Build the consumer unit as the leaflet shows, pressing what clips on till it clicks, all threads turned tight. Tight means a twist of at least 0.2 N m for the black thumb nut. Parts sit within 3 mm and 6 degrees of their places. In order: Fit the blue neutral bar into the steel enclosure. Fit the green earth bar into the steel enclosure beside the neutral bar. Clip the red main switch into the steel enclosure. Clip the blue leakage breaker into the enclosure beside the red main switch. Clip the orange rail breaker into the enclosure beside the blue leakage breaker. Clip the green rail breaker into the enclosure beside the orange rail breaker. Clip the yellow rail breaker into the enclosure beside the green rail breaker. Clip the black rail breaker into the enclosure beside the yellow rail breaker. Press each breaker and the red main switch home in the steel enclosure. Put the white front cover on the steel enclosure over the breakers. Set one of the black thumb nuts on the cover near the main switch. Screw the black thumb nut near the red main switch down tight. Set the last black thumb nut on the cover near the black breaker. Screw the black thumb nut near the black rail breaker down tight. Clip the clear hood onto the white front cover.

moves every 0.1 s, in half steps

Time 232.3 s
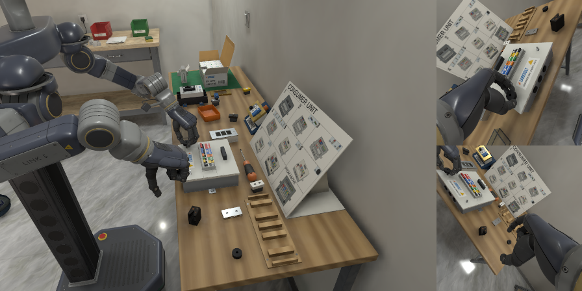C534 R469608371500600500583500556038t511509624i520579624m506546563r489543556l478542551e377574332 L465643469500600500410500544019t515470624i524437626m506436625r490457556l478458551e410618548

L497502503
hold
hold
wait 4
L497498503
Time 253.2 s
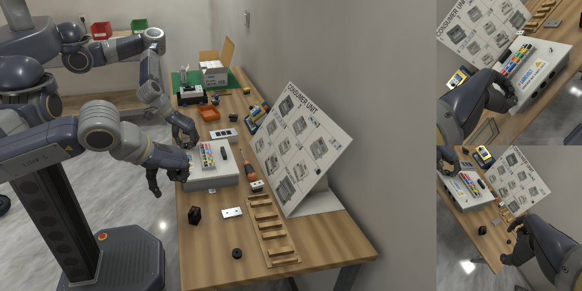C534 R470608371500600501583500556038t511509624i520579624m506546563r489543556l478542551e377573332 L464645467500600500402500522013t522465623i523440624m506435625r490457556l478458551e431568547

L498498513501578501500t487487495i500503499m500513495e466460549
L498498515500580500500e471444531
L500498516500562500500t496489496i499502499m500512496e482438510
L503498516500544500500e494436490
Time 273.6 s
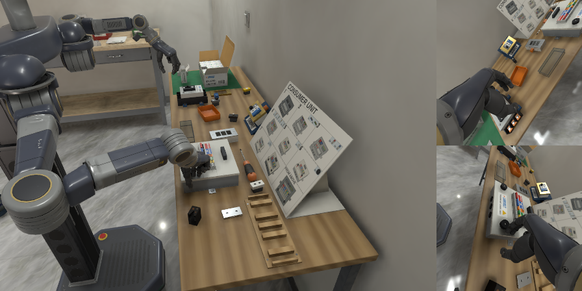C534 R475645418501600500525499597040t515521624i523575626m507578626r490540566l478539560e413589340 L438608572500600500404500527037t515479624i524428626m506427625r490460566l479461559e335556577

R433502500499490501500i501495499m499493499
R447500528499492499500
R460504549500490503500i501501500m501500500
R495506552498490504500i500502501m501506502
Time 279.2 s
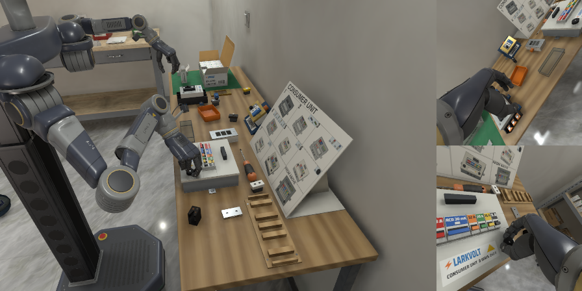C534 R473645430501600500577499436013t521532623i523557625m507564625r490543556l478542551e435612372 L437608572500600500404500527037t515479624i524428626m506427625r490460566l479461559e335557577

R495500491498542501500t500516495i498494498m499486495e569398511
R494500490498532501500t497516495i499494497m499485494e543430513
R491498489500516503500e517468507
R489498491500506503500t495513496i500497499m499485494
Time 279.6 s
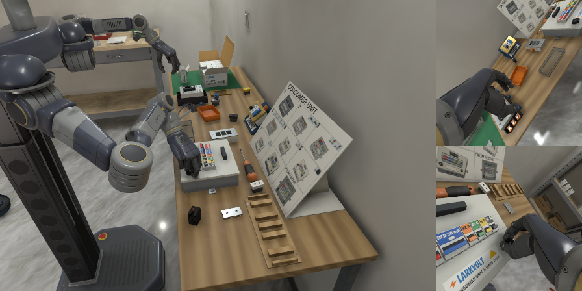C534 R473645430501600500564499423009t523535623i523554623m507563625r490543556l478542551e445597374 L437608572500600500404500527037t515479624i524428626m506427625r490460566l479461559e335557577

hold
Rt493514495i499498499
Rt496507498i499499499m499492497
Rt500501500i500500499m500500499
Rt500499500i500501500m500501500
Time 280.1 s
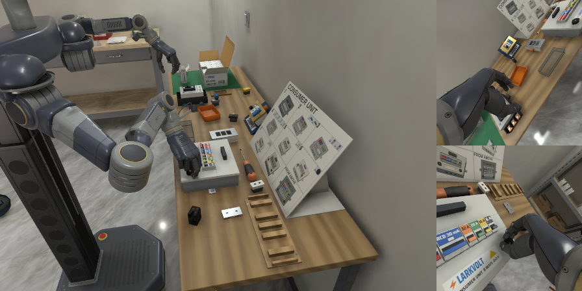C534 R473645430501600500563499423011t523533624i524555624m506563626r490543556l478542551e445597374 L437608572500600500404500527037t515479624i524428626m506427625r490460566l479461559e335556577

Rt500498500i500502500m500502500
Rt498497500i500502500m500504500
Rt495492500i500510500m500508500r500499502l500499501
Rt491488501i500514501r500497503l501497503
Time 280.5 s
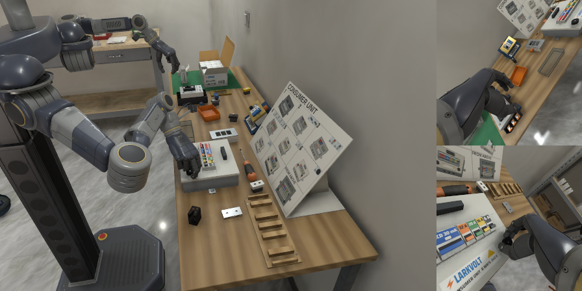C534 R472645429501600500563499422021t525528624i524561624m506568625r490542556l478542551e445597374 L437607572500600500404500527037t515479624i524428626m506427625r490460566l479461559e335556577

Rt488489500i499514501r500498506l500499503
Rt493495500i500506501r500499504l501498504
Rt498500500i500501500r500500503l501499505
Rr500500502
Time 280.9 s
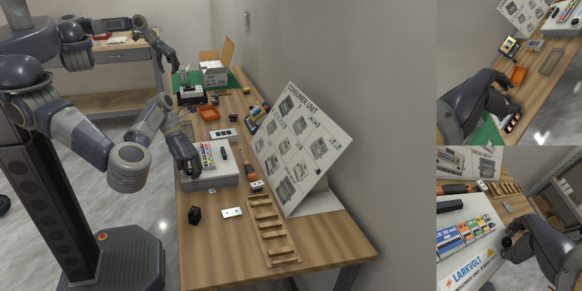C534 R472645429500600499563499422038t514519624i524573625m506572626r490540562l479539556e445597374 L437607572500600500404500527037t515479624i524428626m506427625r490460566l479461559e335557577

R499500499t501502500i500499500r500500502l500501503
Rr500500502l500500502
Rr500500502
Rr500500502
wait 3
R499500496
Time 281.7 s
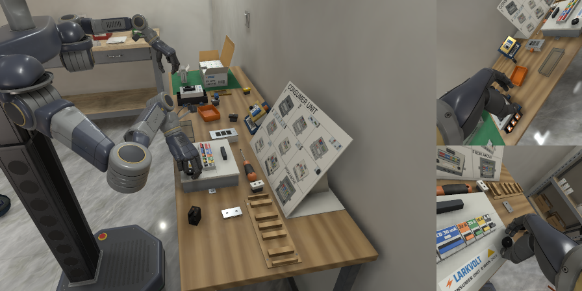C534 R472645429500600499563499423036t515521624i524572625m506572625r490540566l479539560e445597374 L437607572500600500404500527037t515479624i524428626m506427625r490460566l479461559e335557577

hold
hold
R499500499
R499496499t500495501i500505500m500506500
R499476499t500485500i500513500m499516499e511470501
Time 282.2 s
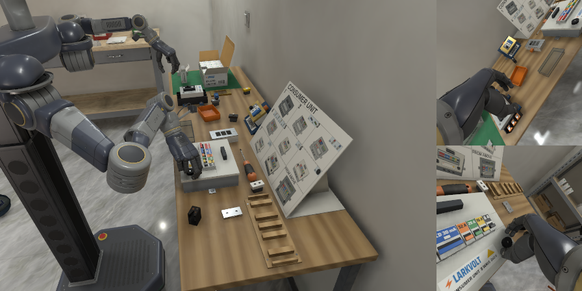C534 R472645429500600499563500423039t515520624i524574625m506574625r490540566l479539560e445597374 L437607572500600500404500527037t515479624i524428626m506427625r490460566l479461559e335557577

R497454503500498500500t500480500i500519500m500520500e523440501
R496438520500492500500t500486500m500513500e529426515
R492434542500486500500e532422530
R487454567500476500500e534420553
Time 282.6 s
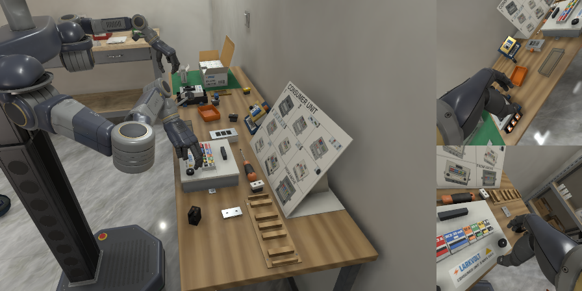C534 R472633434500600499568499426076t515501625i524592626m506592625r490540566l479539560e451582377 L437607572500600500404500527037t515479624i524428626m506427625r490460566l479461559e335556577

R484478591500468500500e534418574
R484492602500466500500e527418591
R483496605501464501500e517428592
R483496605501464501500e510460584
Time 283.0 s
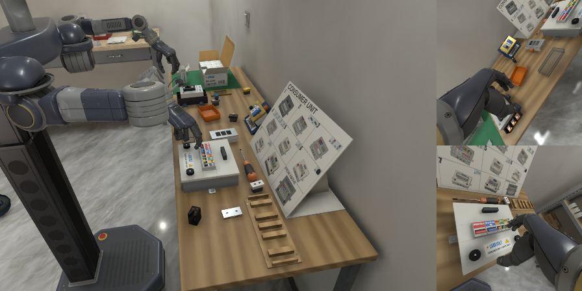C534 R468630456500600499584499446076t515501625i524592625m506592625r490540566l479539560e457564395 L437608572500600500404500527037t515479624i524428626m506427625r490460566l479461559e335557577

R482498604501464499500e506488580
R481502602501462499500e501502579
R482500604500462500500e497502578
R484498605501464501500e492504576
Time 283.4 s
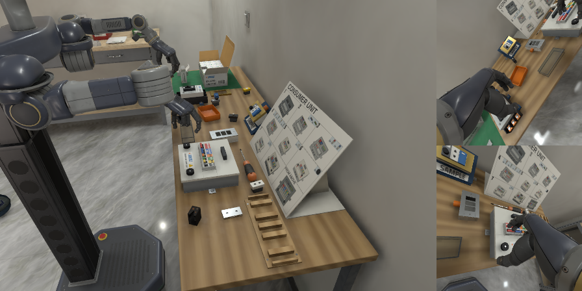C534 R465630479500600499596499472076t515501625i524592625m506592625r490540566l479539560e457563414 L437607572500600500404500527037t515479624i524428626m506427625r490460566l479461559e335557577

R484498605503464500500e490508570
R482498604501462499500e487510564
R481502602501462499500e485518564
R484512597503466500500e482524564
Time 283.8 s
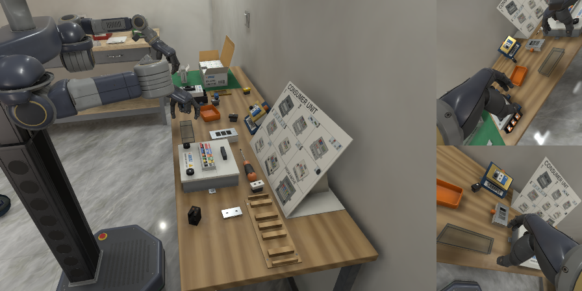C534 R462630500500600499600500496076t515501625i524592625m506592625r490540566l479539560e454565429 L437608572500600500404500527037t515479624i524428626m506427625r490460566l479461559e335557577

R486526587503470500500e481524557
R490550565501478499500
R493568538501486499500
R496564514
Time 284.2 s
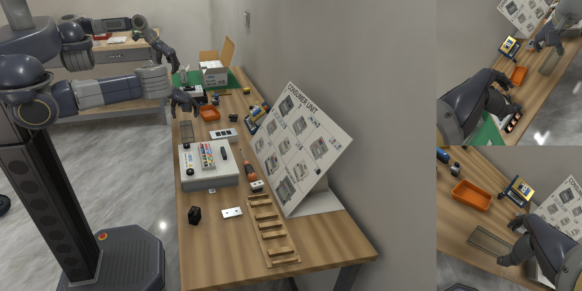C534 R459641518500600499599500517076t515501625i524592625m506592625r490540566l479539560e451572439 L437607572500600500404500527037t515479624i524428626m506427625r490460566l479461559e335556577

R497548500
R499524496500500500500
R500508497
hold
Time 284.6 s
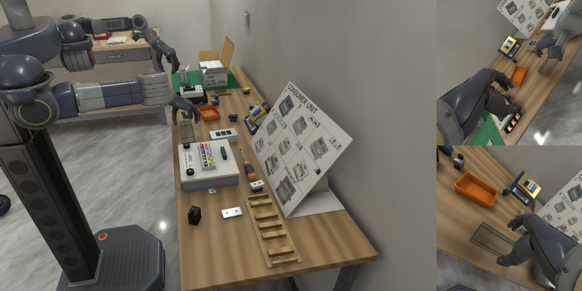C534 R459647519500600499598500518076t515501625i524592625m506592625r490540566l479539560e450576440 L437607572500600500404500527037t515479624i524428626m506427625r490460566l479461559e335556577

hold
hold
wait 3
R497496497
Re500492500
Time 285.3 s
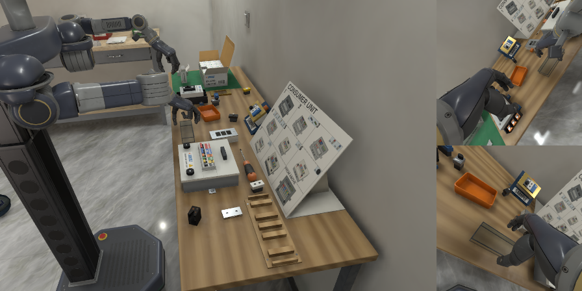C534 R459647519500600499598500518076t515501625i524592625m506592625r490540566l479539560e450576440 L437607572500600500404500527037t515479624i524428626m506427625r490460566l479461559e335556577

hold
hold
hold
R499514496
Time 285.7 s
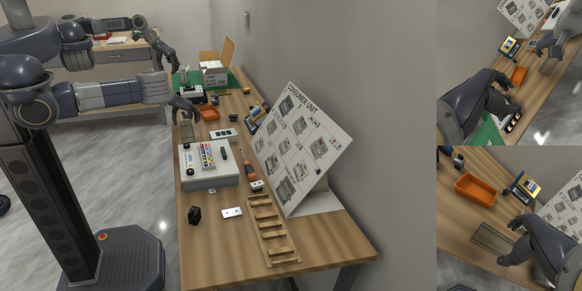C534 R459647519500600500598500518076t515501625i524592625m506592625r490540566l479539560e450575440 L437607572500600500404500527037t515479624i524428626m506427625r490460566l479461559e335556577

R499530496
R499538496
R499536499503500500500
R499532499503502500500
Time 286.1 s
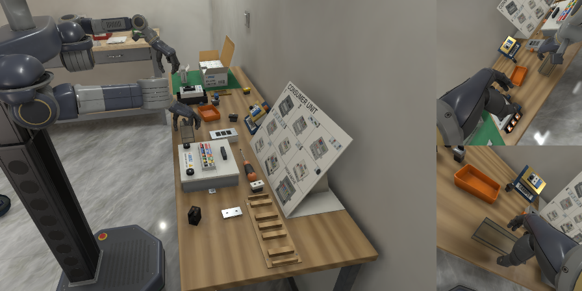C534 R459655519500600500598500518076t515501625i524592625m506592625r490540566l479539560e449580440 L437607572500600500404500527037t515479624i524428626m506427625r490460566l479461559e335556577

R499526496e495510507
R497514497
hold
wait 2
Rt500504500i500495500m500495500
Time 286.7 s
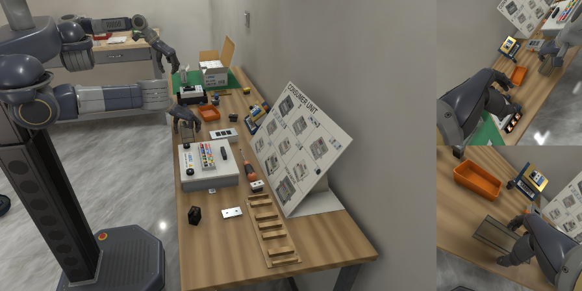C534 R459658518500600500599500517076t515501625i524592625m506592625r490540566l479539560e449581441 L437607572500600500404500527037t515479624i524428626m506427625r490460566l479461559e335556577

hold
Ri500495500m500495500
Rt500503500i500495500m500495500
Rt500503500i500495500m500495500
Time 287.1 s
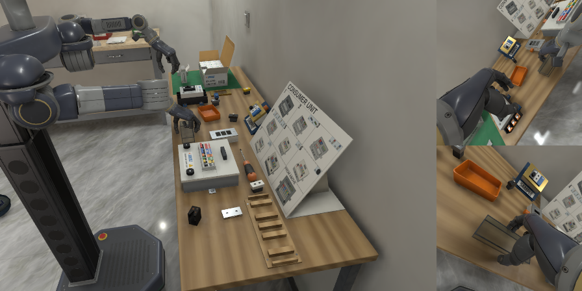C534 R459658518500600500599500517066t515505625i524586625m506586625r490540566l479539560e449581441 L437607572500600500404500527037t515479624i524428626m506427625r490460566l479461559e335556577

Rt500503500i500495500m500495500
Rt500503500i500495500m500495500
Rt500504500i500495500m500495500
Ri500495500m500495500
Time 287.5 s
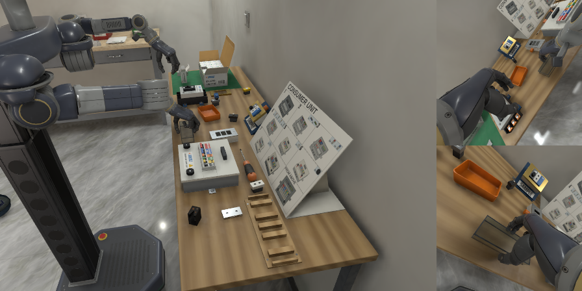C534 R459658518500600500599500517055t515509625i524579626m506579625r490540566l479539560e449581441 L437607572500600500404500527037t515479624i524428626m506427625r490460566l479461559e335556577

R497500497t500504500i500495500m500495500
Rt500499500i500498500m500499500
Rt500513499i499494499m500495498r500500499l500500499
Rt501527496i499489498m500489497r500500497l501500497
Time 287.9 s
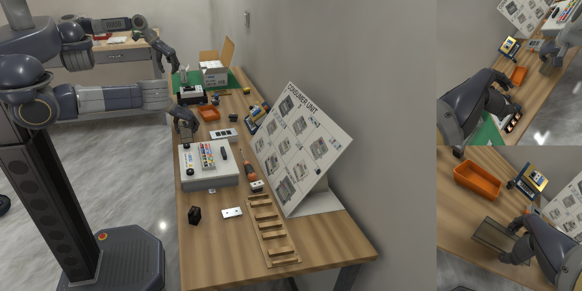C534 R459659518500600500599500517051t515511625i524576625m506576625r490540565l479539559e449581441 L437607572500600500404500527037t515479624i524428626m506427625r490460566l479461559e335556577

Rt503538491i498483496m500484495
Rr500500497l501501497
Rt503537490i498480495m499481494r500500497l501500497
Rl500500498
Rr500500497l500500498
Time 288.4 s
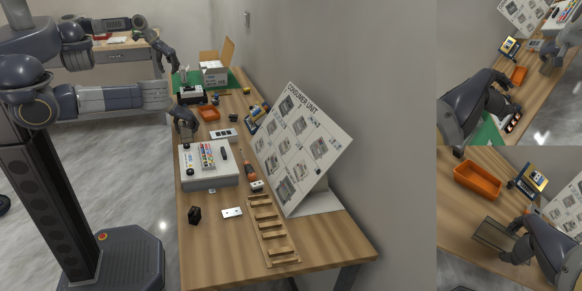C534 R459659518500600500599500517049t515512624i523576625m506576625r491540560l479539555e449581441 L437607572500600500404500527037t515479624i524428626m506427625r490460566l479461559e335556577

hold
R499486499i499481496r499501497l500501498
R499466499
R500442497
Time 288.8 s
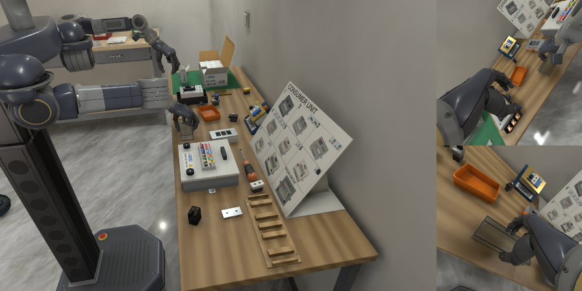C534 R459654518500600500599500517049t515512624i524576625m506576625r490541557l479540552e449580440 L437607572500600500404500527037t515479624i524428626m506427625r490460566l479461559e335556577

R499422499r500501499l500501499e507458493
R500410494e507448493
R501404489e508450485
R507412475r500501499l500501499e512452471
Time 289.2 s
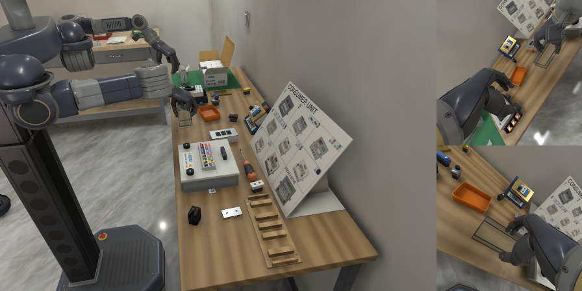C534 R459634517500600501599500517049t515512624i524576625m506576625r490541557l478541552e451570437 L437607572500600500404500527037t515479624i524428626m506427625r490460566l479461559e335556577

R519430452
R526456429
R532478413
R536492404e519488406
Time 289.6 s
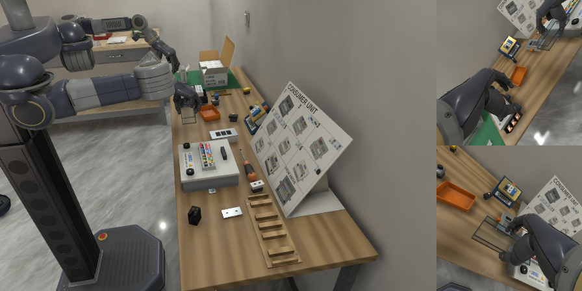C534 R466626501500600501599500517049t515512624i524576625m506576625r490542556l478542551e456564422 L437607572500600500404500527037t515479624i524428626m506427625r490460566l479461559e335556577

R534498403e512486404
R534500403e505490403
R536500404e498494403
R536498404e491494402
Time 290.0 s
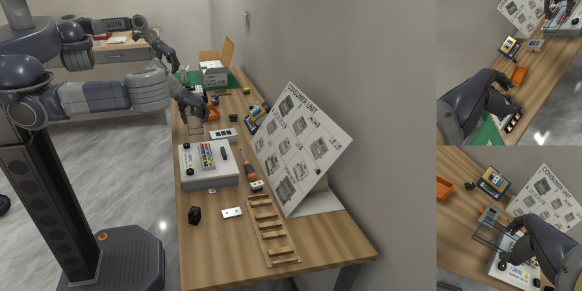C534 R474626480500600501599500517049t515512624i524576625m506576625r490542556l478542551e457561400 L437607572500600500404500527037t515479624i524428626m506427625r490460566l479461559e335557577

R534498403e483494403
R534498406e476494404
R534500406e470496412
R531502417e469498423
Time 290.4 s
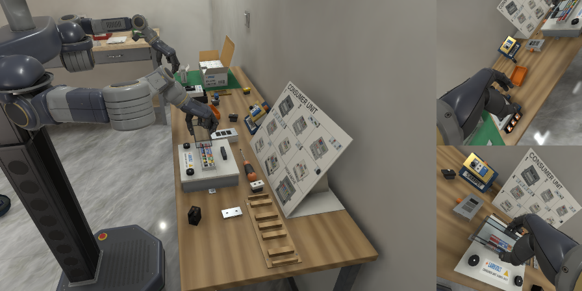C534 R482626460500600501599500517049t515512624i524576625m506576625r490542556l478542551e452560379 L437607572500600500404500527037t515479624i524428626m506427625r490460566l479461559e335557577

R526508432e474502443
R516520454
R507530475
R502526490
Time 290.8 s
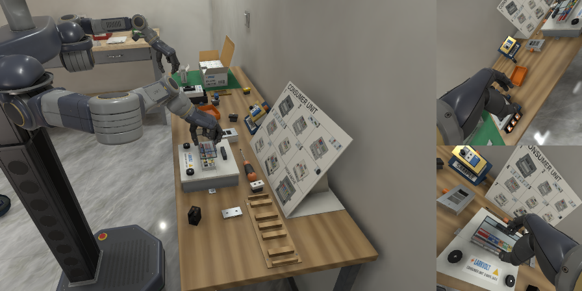C534 R485631451500600500599500517049t515512624i524576625m506576625r490542556l478542551e448562370 L437607572500600500404500527037t515479624i524428626m506427625r490460566l479461559e335557577

R499512496
hold
R497500500
hold
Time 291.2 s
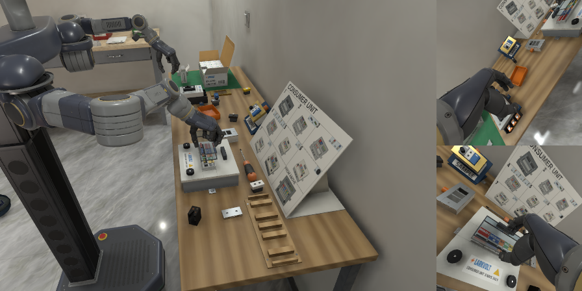C534 R485632451500600500599500517049t515512624i524576625m506576625r490542556l478542551e448564370 L437607572500600500404500527037t515479624i524428626m506427625r490460566l479461559e335557577

Rt504537491r500501500
hold
hold
R496510498501502499500
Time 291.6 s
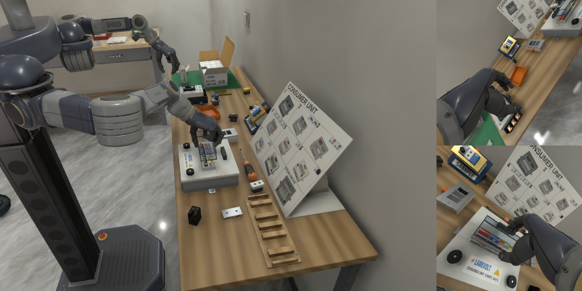C534 R485633452500600501599500517049t516512624i524576625m506576625r490543556l478542551e448564370 L437607572500600500404500527037t515479624i524428626m506427625r490460566l479461559e335557577

R496524498
R497530500501502499500e504518504
R499530499e504512504
R499528499
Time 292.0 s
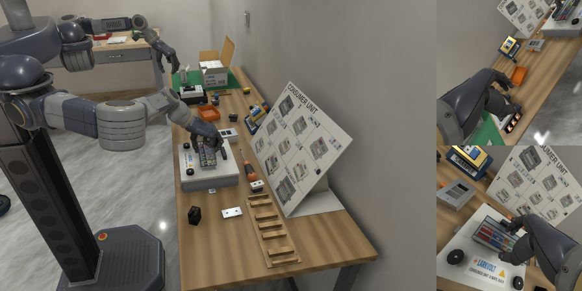C534 R485639452501600501599499515049t516512624i524576625m506576625r490543556l478542551e449567371 L437607572500600500404500527037t515479624i524428626m506427625r490460566l479461559e335557577

R497524500
R496520498
R497514497
R500512497
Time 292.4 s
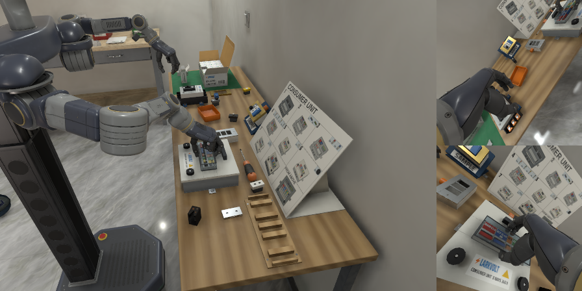C534 R485643452501600501599499515049t516512624i524576625m506576625r490543556l478542551e449570371 L437607572500600500404500527037t515479624i524428626m506427625r490460566l479461559e335556577

R499516499
R499524499
R499530499
R497534497
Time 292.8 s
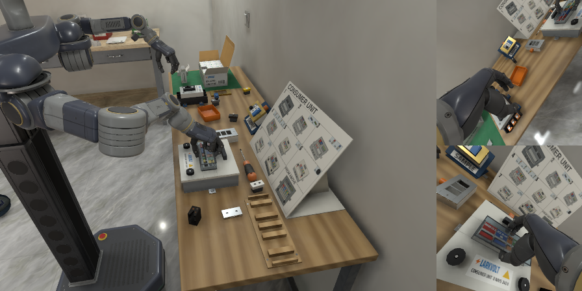C534 R485643452502600502599498515049t515511624i524575625m506575624r490543556l478542551e449571371 L436607571501600500404500527037t515479624i524428626m506427625r490460566l479461559e335556577

R497538497
R497538497
hold
hold
R496520496
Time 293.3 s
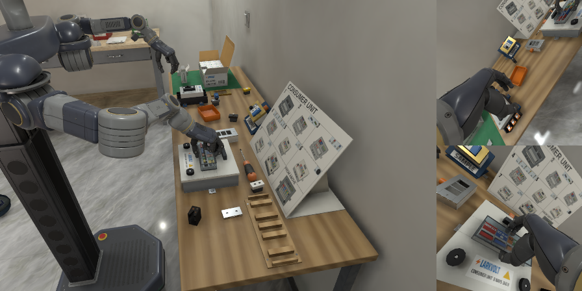C534 R485644452502600502599498515049t515511624i524574625m506574624r490543556l478542551e449572371 L436607571501600500404501527037t515479624i524428626m506427625r490460566l479461559e335556577

R496506496e501494501
R497490497e499484499
R496476498e499482498
R496462498e497478497
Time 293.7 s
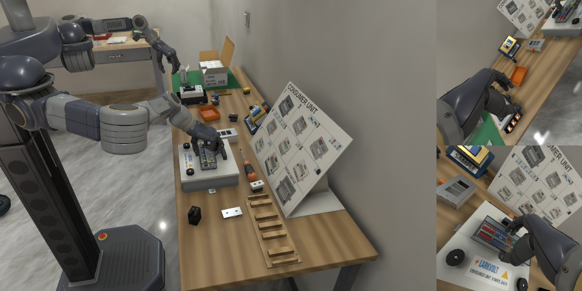C534 R486642452501600501599499515049t516511624i524575625m506575624r490543556l478542551e449569371 L438608572500600500404500527037t515479624i524428626m506427625r490460566l479461559e335557577

R495458497t502538491e496474493
R496460498
R499468498
R500482497
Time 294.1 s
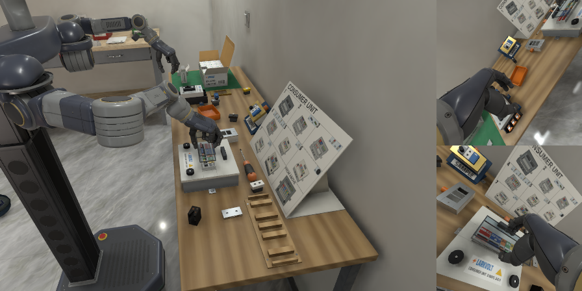C534 R485633452501600501599499515049t516511624i524575625m506575624r490543556l478542551e448564370 L437607572500600500404500527037t515479624i524428626m506427625r490460566l479461559e335556577

R500492497
hold
hold
hold
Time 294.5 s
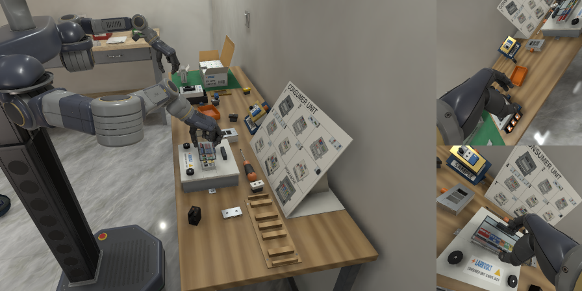C534 R485632452501600501599499515049t516511624i524575625m506575624r490543556l478542551e448564370 L437607572500600500404500527037t515479624i524428626m506427625r490460566l479461559e335557577

R499514499500498497500t503542489i497479495m500480494
R500528500502496496500t503543488
R499532499
R499530499m499480493e504514507
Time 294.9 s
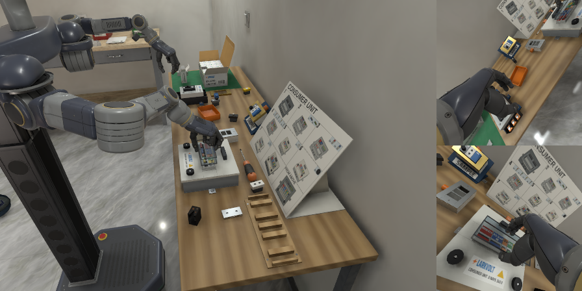C534 R485637452503600502598497517049t515511624i523575625m507575625r490543556l478542551e448567370 L437607572500600500404500527037t515479624i524428626m506427625r490460566l479461559e335557577

R499528499
R497524500
R497520497
R497514497
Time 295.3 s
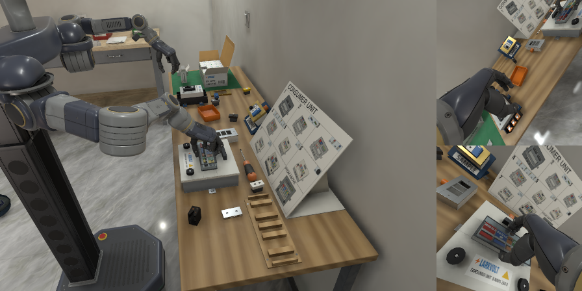C534 R485643452503600502599497517049t515511624i523575625m507575625r490543556l478542551e449570371 L437607572500600500404500527037t515479624i524428626m506427625r490460566l479461559e335557577

R497514497
R499518499
R499524499
R497530497
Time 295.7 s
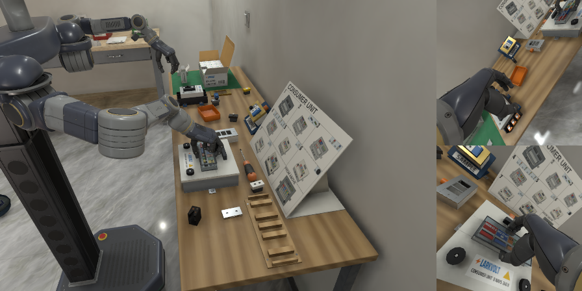C534 R485644452503600502598496517048t515511624i523574625m506574624r490543556l478542551e449572371 L436607572500600500404500527037t515479624i524428626m506427625r490460566l479461559e335557577

R497534497
R497538497499500501500
hold
hold
hold
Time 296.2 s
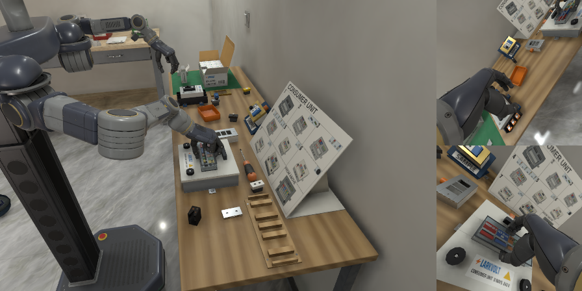C534 R485645452504600502598496517048t514510624i523574625m506574624r490543556l478542551e449572371 L436607572501600500404501527037t515479624i524428626m506427625r490460566l479461559e335557577

R497524497e502504506
R497510497
R497500497
R496492498
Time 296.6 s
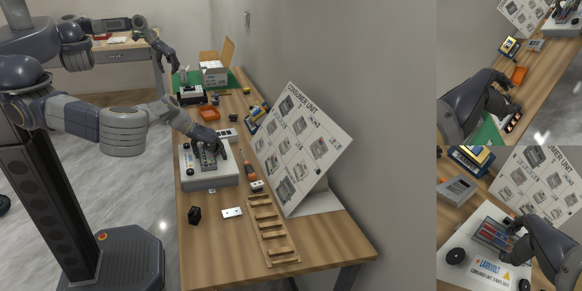C534 R485644452502600502599497517049t515510624i523574625m506574624r490543556l478542551e449571371 L437608572500600500404500527037t515479624i524428626m506427625r490460566l479461559e335557577

R496490498
hold
hold
hold
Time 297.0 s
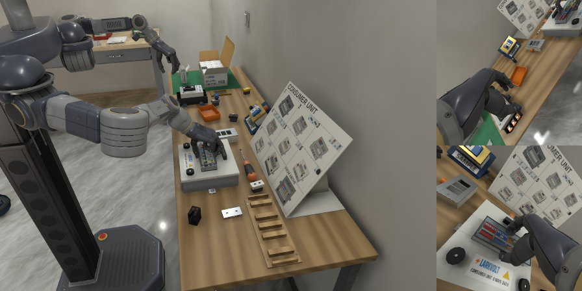C534 R485644452503600502599497517049t515511624i523575625m506575625r490543556l478542551e449571371 L437607572500600500404500527037t515479624i524428626m506427625r490460566l479461559e335557577

Rt502534493i499484497m499484496
Rt501512499i500494499m500494499
Rt500499500i500501500m500501500
Rt500498500i500502500m500502500
Rt500498500i499503500m500503500
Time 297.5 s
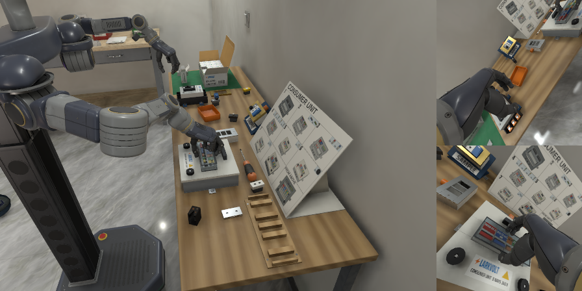C534 R485643452503600502598496517054t515508624i524577626m506577625r490543556l478542551e449570371 L437607572500600500404500527037t515479624i524428626m506427625r490460566l479461559e335557577

Rt500497500i500504500m500504500
Rt500493500i500511500m500511500r500500503l500498504
Ri500512500m500511500r500499504l500499503
Rt500497500i500508500r500498507l501498505
